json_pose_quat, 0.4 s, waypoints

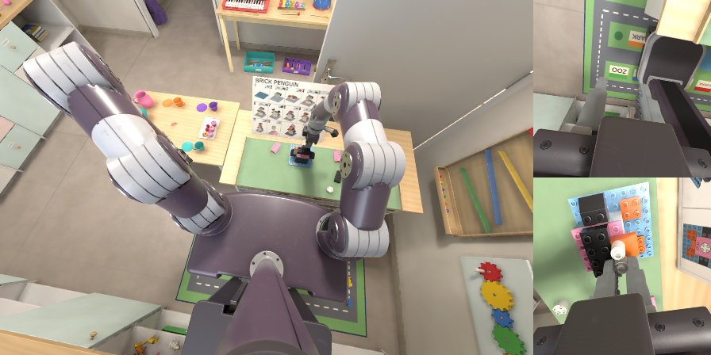R 504 -118 128, 0 0 -100, 100 -1 0, 14. L 232 389 208, 0 0 -100, -1 -100 0, 36. Base. Camera -3 10 898, 36 6 -93, 16 -99 0
{"right": {"position": [0.504, -0.118, 0.128], "rotation": [0.002, -0.710, -0.704, 0.000], "gripper": 0.014}, "left": {"position": [0.232, 0.389, 0.208], "rotation": [0.002, 1.000, -0.003, -0.002], "gripper": 0.036}, "base": [0.000, 0.000, 0.000]}

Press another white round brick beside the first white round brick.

{"right": {"position": [0.502, -0.119, 0.120], "rotation": [0.003, -0.710, -0.704, 0.001], "gripper": 0.000}}
